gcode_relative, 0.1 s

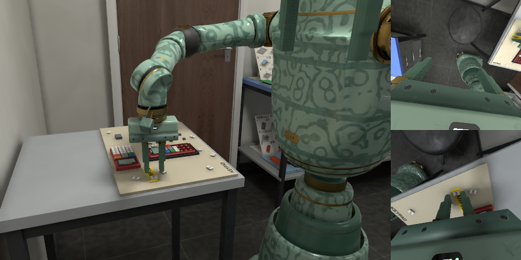R 552 -7 43, 0 0 -100, 99 -17 0, 24. L 431 345 350, 0 0 -100, 0 -100 0, 110. Base. Camera 720 652 372, -36 -87 -33, -93 38 2

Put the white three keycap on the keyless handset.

T1 G91 G1 X1.0 Y0.1 Z-4.0
